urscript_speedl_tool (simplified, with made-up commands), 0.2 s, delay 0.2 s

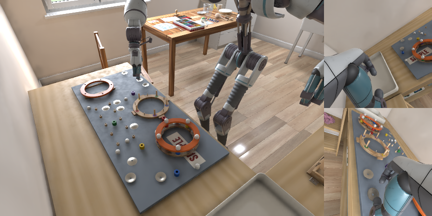R -151 623 1049, 0 100 -2, 0 -2 -100, 25, tips 24 27 133, 25 90 135, 8 54 93. L 415 335 422, 0 100 0, 82 0 57, 25, tips 24 -27 134, 25 -90 135, 8 -55 93. Base. Camera 1428, -1 64 76, 100 1 0

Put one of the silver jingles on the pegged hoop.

right: speedl(in_tool([0.002, 0.002, 0.042, 0.00, 0.00, 0.00]), a=5)
right: rq_move(202)
right: set_thumb([0.000, 0.000, 0.000])
right: set_index([0.000, 0.000, 0.000])
right: set_middle([0.000, 0.000, 0.000])
left: speedl(in_tool([0.000, 0.000, 0.000, 0.00, 0.00, 0.00]), a=5)
left: rq_move(200)
left: set_thumb([0.000, 0.000, 0.000])
left: set_index([0.000, 0.000, 0.000])
left: set_middle([0.000, 0.000, 0.000])
set_base([0.000, 0.000, 0.00])
